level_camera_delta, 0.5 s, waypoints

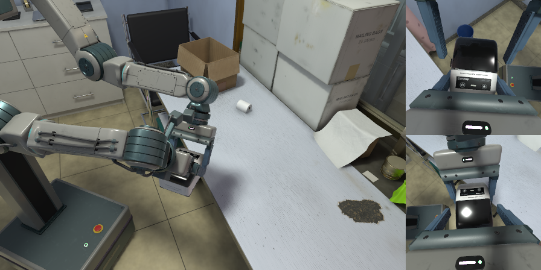R -59 525 472, 22 82 53, 93 0 -38, 110. L -44 565 509, -21 82 -53, -92 1 38, 88. Camera 762, 0 66 75, 100 0 0

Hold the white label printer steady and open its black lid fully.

R505520513500501500460 L500499500500500500490
